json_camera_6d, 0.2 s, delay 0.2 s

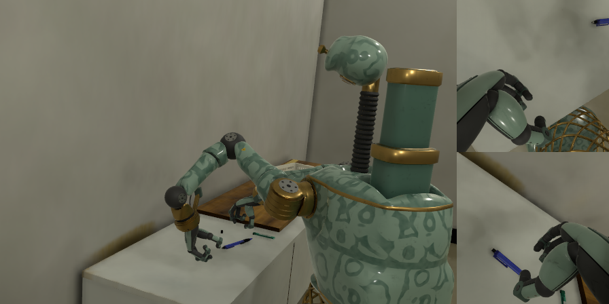R 36 234 1491, -18 97 14, -72 -22 66, 22, tips 13 15 91, 13 63 92, 5 36 62. L -31 268 1255, 85 51 15, 52 -74 -41, 18, tips 14 -18 91, 14 -61 92, 6 -36 62. Camera 588, 8 -98 -19
{"right": {"position": [0.036, 0.234, 1.491], "rotation": [-0.670, -0.021, -0.742, -0.720, -0.225, 0.657], "gripper": 0.022, "thumb": [0.013, 0.015, 0.091], "index": [0.013, 0.063, 0.092], "middle": [0.005, 0.036, 0.062]}, "left": {"position": [-0.031, 0.268, 1.255], "rotation": [0.096, -0.432, 0.897, 0.524, -0.744, -0.415], "gripper": 0.018, "thumb": [0.014, -0.018, 0.091], "index": [0.014, -0.061, 0.092], "middle": [0.006, -0.036, 0.062]}}

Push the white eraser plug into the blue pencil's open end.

{"done": true}
